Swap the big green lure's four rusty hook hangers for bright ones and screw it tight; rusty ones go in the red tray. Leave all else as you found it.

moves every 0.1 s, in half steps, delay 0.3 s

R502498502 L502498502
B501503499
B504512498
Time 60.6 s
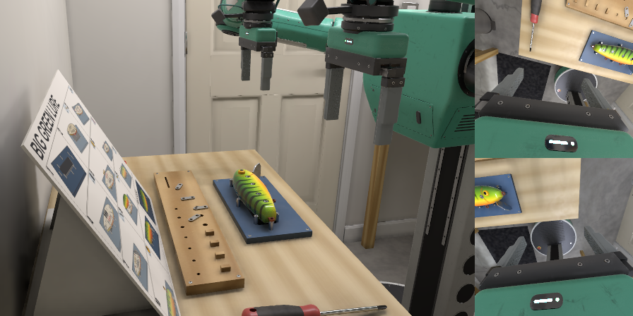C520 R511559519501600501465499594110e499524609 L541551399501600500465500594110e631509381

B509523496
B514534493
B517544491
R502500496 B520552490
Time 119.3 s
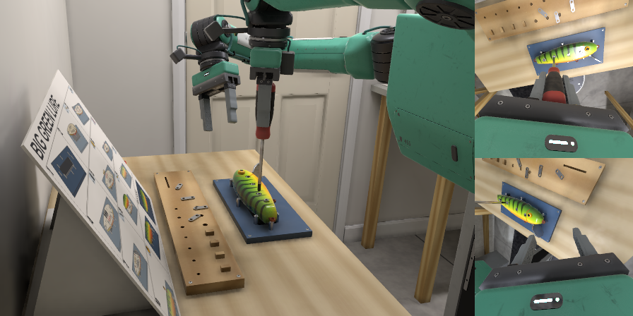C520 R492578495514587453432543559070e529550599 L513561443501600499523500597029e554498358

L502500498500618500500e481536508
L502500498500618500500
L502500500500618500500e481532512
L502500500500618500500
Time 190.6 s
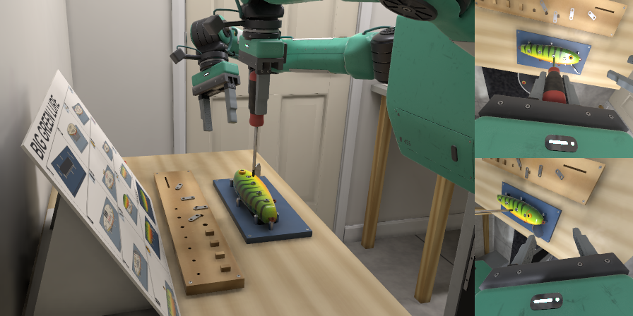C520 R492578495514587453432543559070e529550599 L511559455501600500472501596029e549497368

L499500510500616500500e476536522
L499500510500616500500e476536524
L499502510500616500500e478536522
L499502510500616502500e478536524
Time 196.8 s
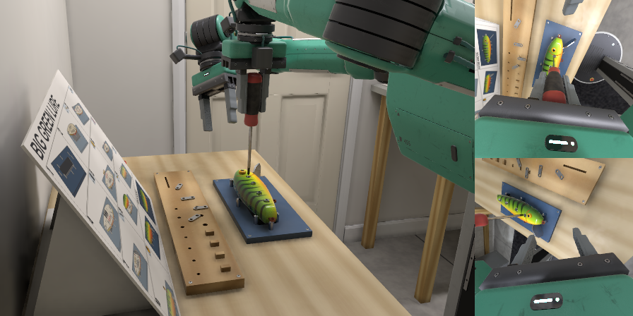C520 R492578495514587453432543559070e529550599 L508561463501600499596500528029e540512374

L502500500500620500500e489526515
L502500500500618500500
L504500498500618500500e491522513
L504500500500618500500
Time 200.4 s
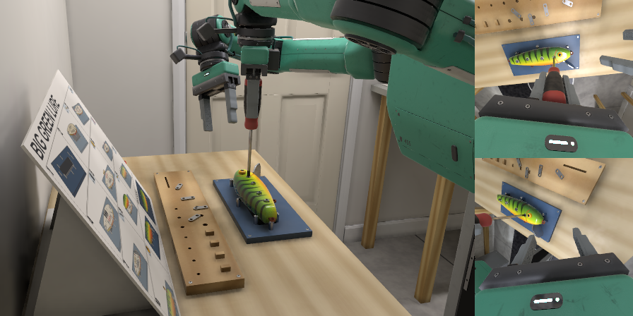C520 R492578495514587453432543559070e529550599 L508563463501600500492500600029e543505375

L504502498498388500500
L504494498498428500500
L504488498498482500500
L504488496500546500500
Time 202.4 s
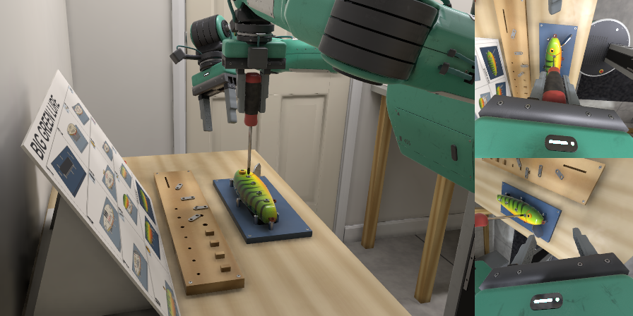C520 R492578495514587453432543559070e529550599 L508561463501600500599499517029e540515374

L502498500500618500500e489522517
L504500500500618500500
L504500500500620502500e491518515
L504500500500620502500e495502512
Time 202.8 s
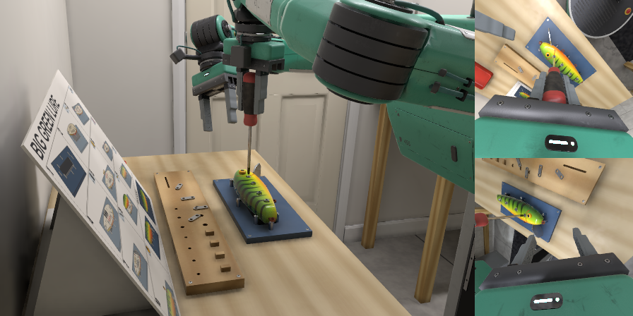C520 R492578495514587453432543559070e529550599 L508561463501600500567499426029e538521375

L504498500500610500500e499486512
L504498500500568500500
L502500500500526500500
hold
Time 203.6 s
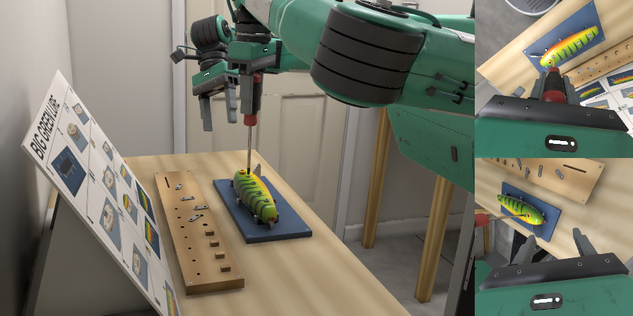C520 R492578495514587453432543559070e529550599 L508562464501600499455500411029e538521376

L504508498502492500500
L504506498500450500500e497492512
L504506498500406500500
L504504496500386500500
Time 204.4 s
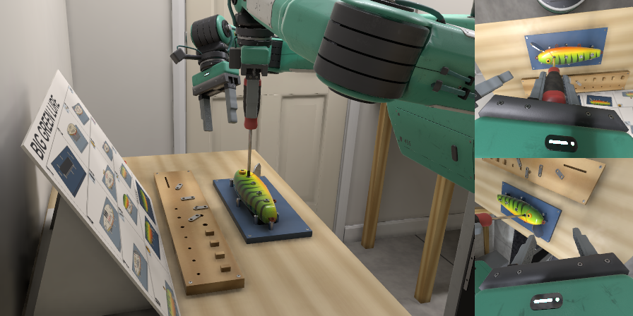C520 R492578495514587453432543559070e529550599 L508563463500600500511500401029e539519374

L504504498500380500500e501478514
L504504498500380500500
L504504498500380500500
L502504498500380500500e499480518
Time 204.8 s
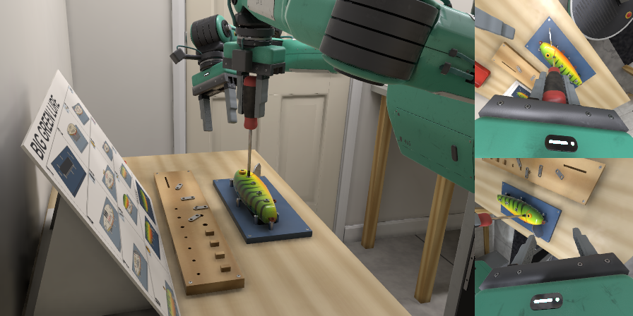C520 R492578495514587453432543559070e529550599 L508563463500600500584500446029e540514374

L502504498500380500500
L504504498498380500500e502474520
L504504498498382500500
L504504498498382500500e504474522
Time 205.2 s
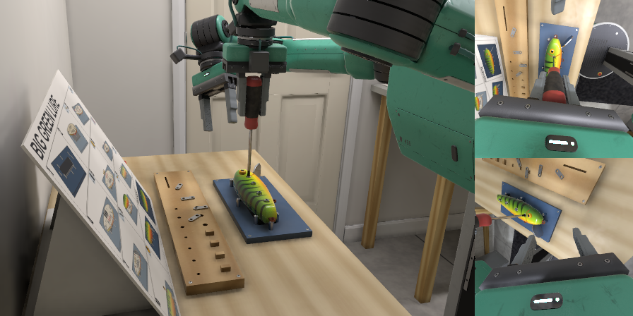C520 R492578495514587453432543559070e529550599 L508563463501600500595499532029e542509374

L504504498498380500500
L504504498498380500500e504472524
L504504498498380500500
L504504498498380500500e506468528
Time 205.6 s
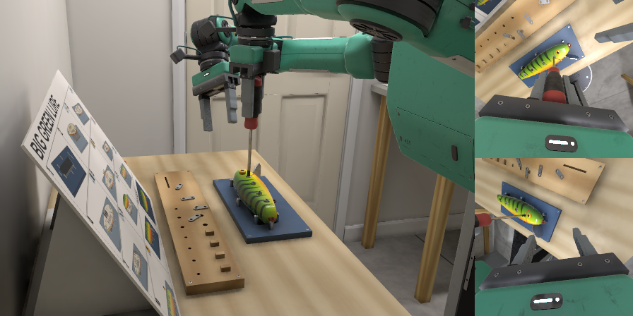C520 R492578495514587453432543559070e529550599 L508563463501600500535500594029e544502375

L504504498498380500500
L504504498498380500500e509466531
L504502496498388500500
L504496498498430500500
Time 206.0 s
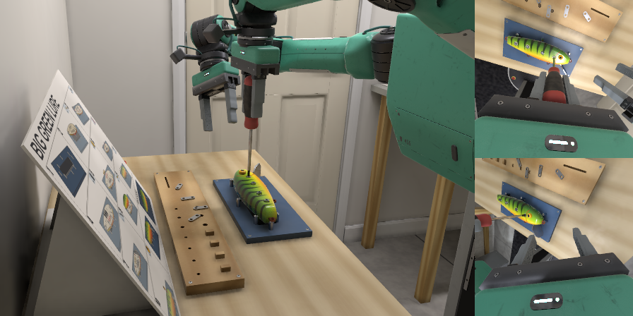C520 R492578495514587453432543559070e529550599 L508563463501600500449500586029e547494378

L504488498498484500500
L504488498498546500500e485518511
L504494498500594500500e476536502
L504500498500614498500
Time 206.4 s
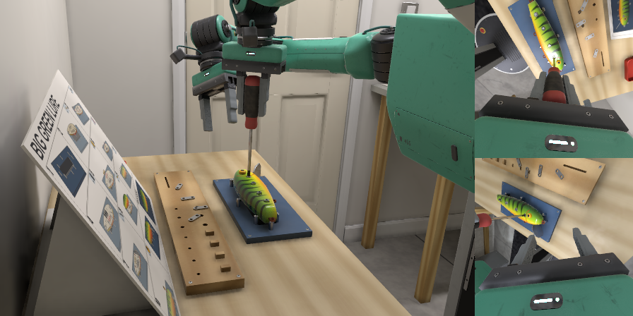C520 R492578495514587453432543559070e529550599 L508563463501600500404501528029e550487380

L504500496500618500500e474550498
L504500496500618500500
L504498498500618500500e476546502
L502500498500618500500
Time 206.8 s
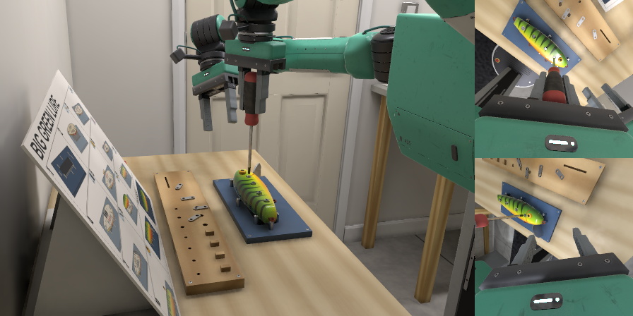C520 R492578495514587453432543559070e529550599 L509561463501600499434501575029e548492378

L502500498500618500500e480540504
L502500498500618500500
L504500498500620500500e483536509
L502500498500618500500
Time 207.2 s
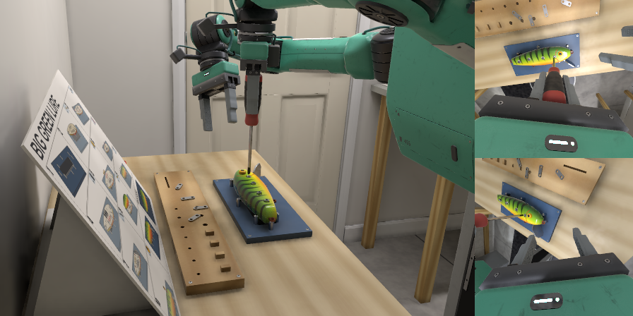C520 R492578495514587453432543559070e529550599 L508561463501600499517500598029e545500376

L502500498500618500500e483534511
L502500500500618500500
L502500500500618502500
L502500500500620502500e487530513
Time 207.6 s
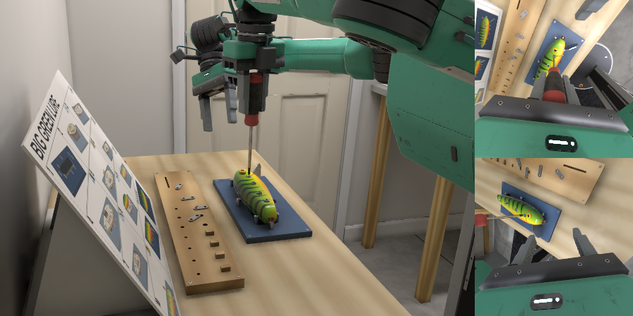C520 R492578495514587453432543559070e529550599 L508561463501600500587499548029e542507375

L502500500500620500500
L502498500500618500500e487528515
L502500500500618500500
L504498500500618500500e489522515
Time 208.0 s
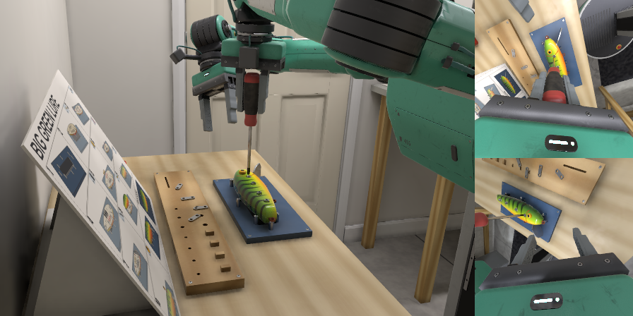C520 R492578495514587453432543559070e529550599 L508561463500600500593500462029e540513374

L504500500500618500500
L504498500500618500500
L504500500500610500500e491522513
L504500500502570500500
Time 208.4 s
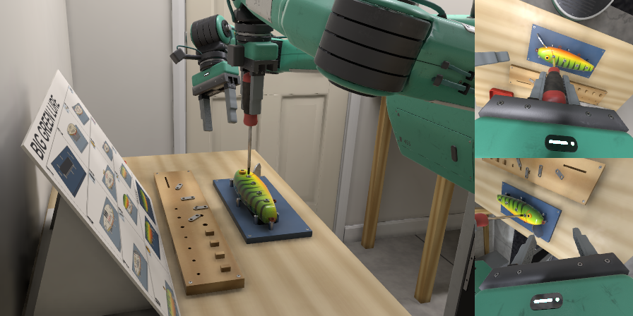C520 R492578495514587453432543559070e529550599 L508561463501600500529499404029e539518375

hold
L504500498500504500500
hold
hold
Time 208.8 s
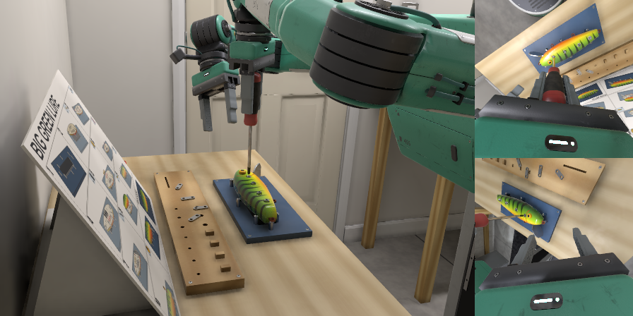C520 R492578495514587453432543559070e529550599 L508561463501600500457500410029e538522375

L504504500
L504508498
L504510498
L504508498500492502500
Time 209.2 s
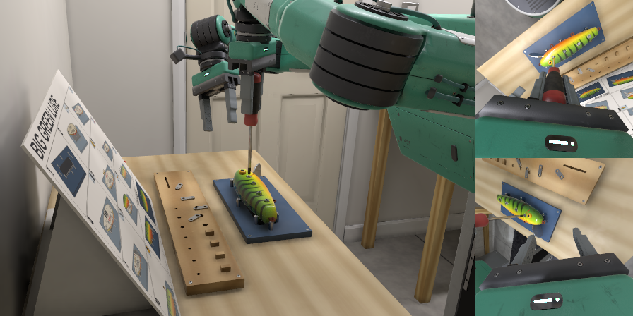C520 R492578495514587453432543559070e529550599 L508561463501600500455500411029e538522375

L504506498500452500500
L504506498500406500500e497492512
L504504498500384498500
L504504498500380498500e499484512
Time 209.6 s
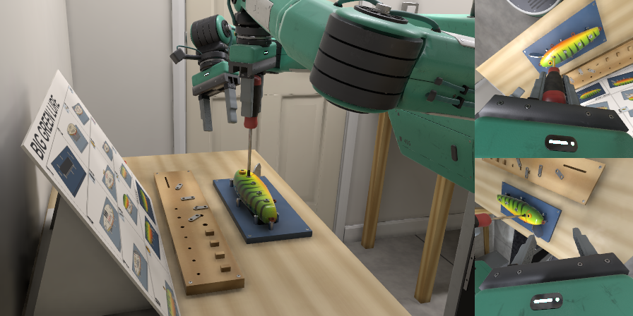C520 R492578495514587453432543559070e529550599 L508563463500600500457500410029e538523375

L504504498500380498500
L504504498500382500500
L504504498500380500500e499484514
L504504498500380498500
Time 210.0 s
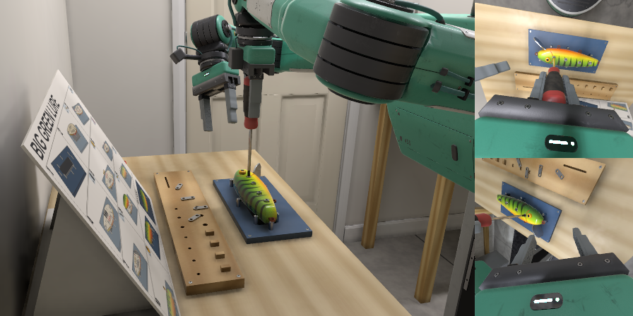C520 R492578495514587453432543559070e529550599 L508563463500600500533500406029e539519375

L504504498500380498500e501480514
L504504498500380500500
L504504498500380500500e501478516
L504504498500380500500
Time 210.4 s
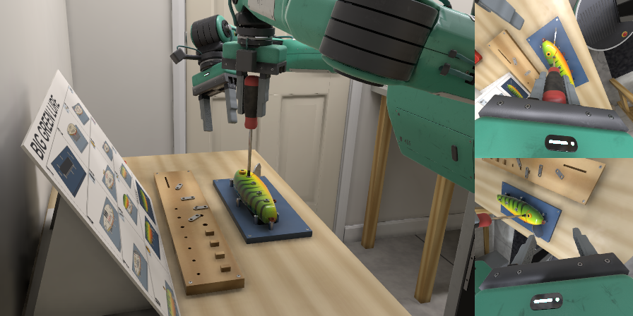C520 R492578495514587453432543559070e529550599 L508563463500600500590500456029e540515374

L504504498500382500500e501478516
L502504498498380500500
L502504498498380500500e502474522
L504504498498380500500
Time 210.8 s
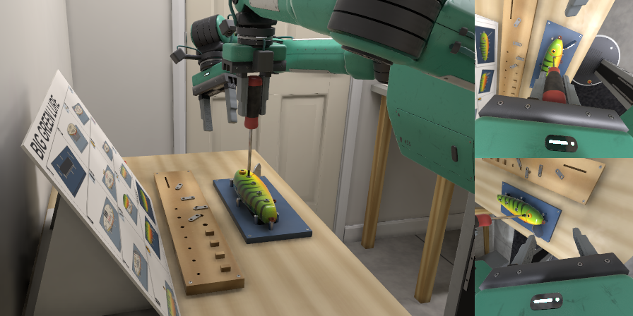C520 R492578495514587453432543559070e529550599 L508563463500600500585500552029e542509374

L504504498500380500500e504472522
L504504498500380500500
L504504498498380500500e504472526
L504504498498380500500
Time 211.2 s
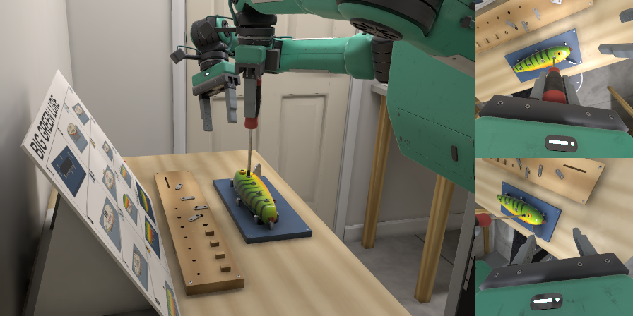C520 R492578495514587453432543559070e529550599 L508563463501600500513500599029e544502375

L502504498498380500500e506468530
L502502498498388500500
L504496498498430500500
L504488498498482500500
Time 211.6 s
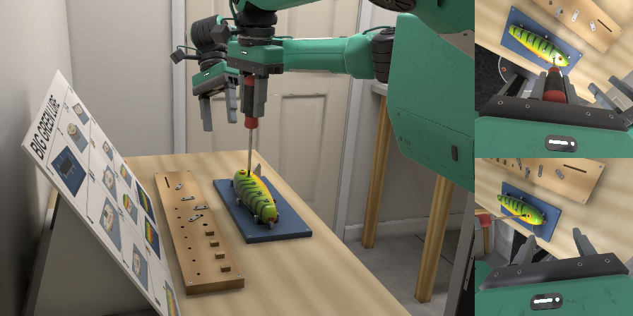C520 R492578495514587453432543559070e529550599 L508563463501600500431500573029e547495377

L504488498500544500500e489514511
L504494498500594500500e480534504
L504500498500614500500
L504500498500618500500e474548500
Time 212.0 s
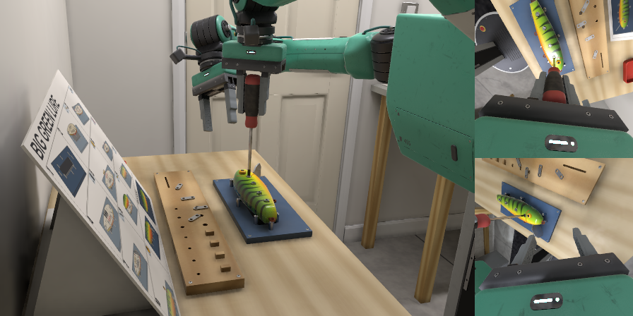C520 R492578495514587453432543559070e529550599 L508562463501600500404501529029e549489379

L504500496500618500500
L504498498500618500500e478542504
L504500498500618500500
L502500498500618500500e481540508
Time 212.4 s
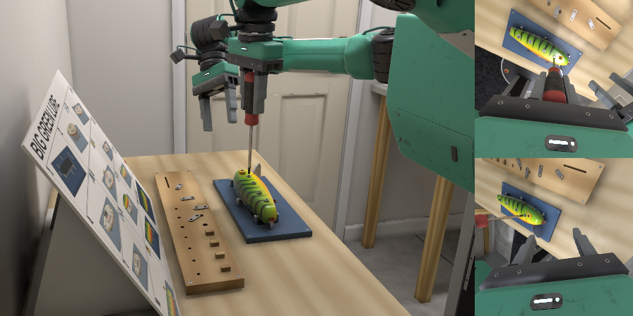C520 R492578495514587453432543559070e529550599 L509561463501600500443501582029e546496377

L502500498500620500500
L502500498500620500500e481538512
L504500498500618500500
L504500500500618502500e485530511
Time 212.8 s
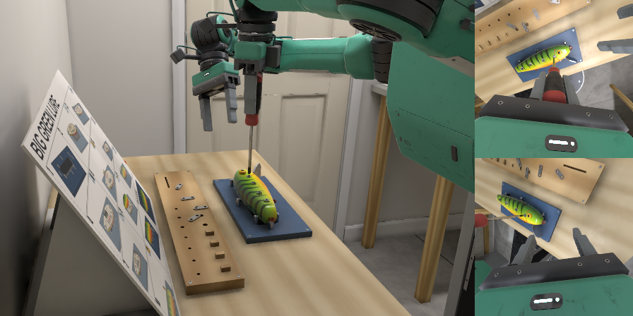C520 R492578495514587453432543559070e529550599 L509561463501600500538500592029e543504375

L502500500500618502500
L502498500500620500500
L502500498500620500500e487528515
L502500500500618500500
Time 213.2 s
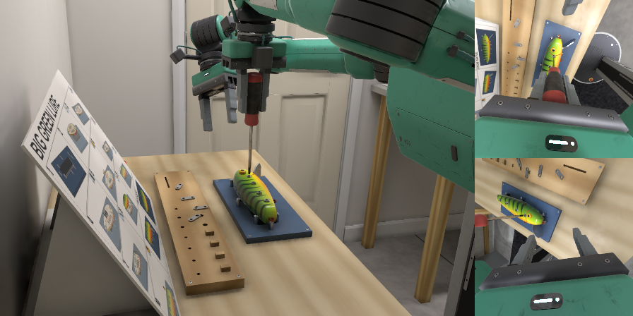C520 R492578495514587453432543559070e529550599 L508561463501600500592499539029e541510374

L502498500500618502500
L504500500500618502500e489526513
L504500498500618500500
L504498500500618500500
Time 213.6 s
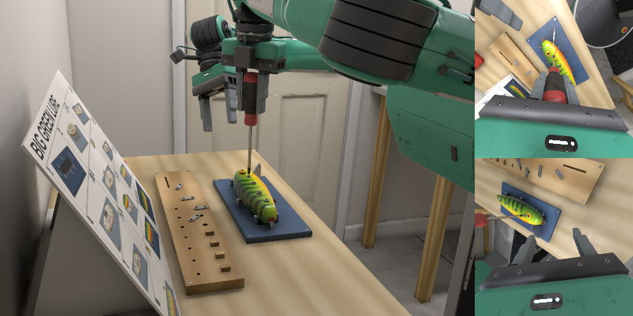C520 R492578495514587453432543559070e529550599 L508561463501600500582499443029e539516375

L504500500500618500500e489522517
L504500500500610500500
L504500500500570500500
hold
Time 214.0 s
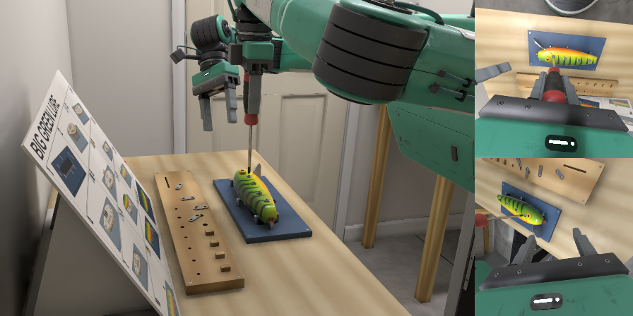C520 R492578495514587453432543559070e529550599 L508561463501600500507500400029e538521375

hold
L502498498500500500500
hold
hold
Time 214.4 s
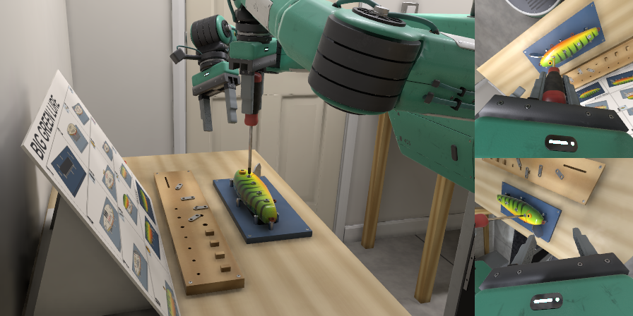C520 R492578495514587453432543559070e529550599 L508561463501600500455500410029e537523376

L506504500
L506508500
L506510500
L504508498500492502500
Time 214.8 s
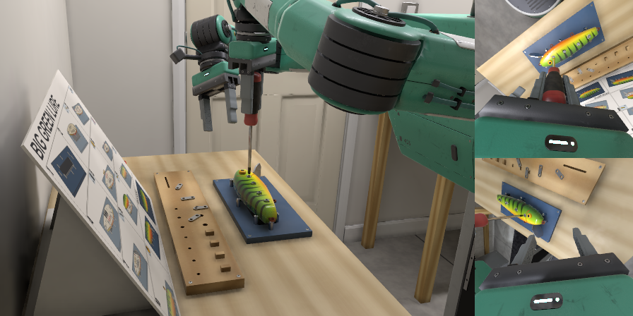C520 R492578495514587453432543559070e529550599 L508561463501600499455500411029e537523376

L506506498500452500500e499494508
L504506496500408498500
L504504498500386498500
L504504498500380498500e499488510
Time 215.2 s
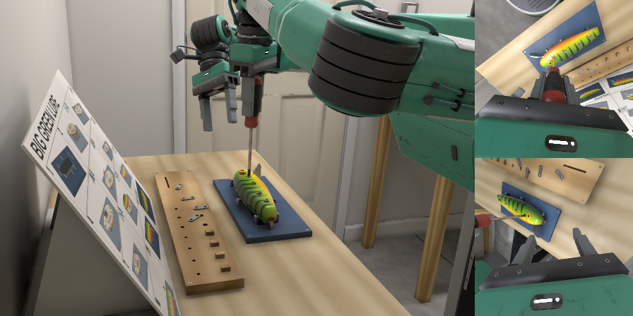C520 R492578495514587453432543559070e529550599 L508563464500600500457500410029e537524375

L504504498500380498500
L504504498500382498500
L504504498500380498500e499486512
L506504498500380500500
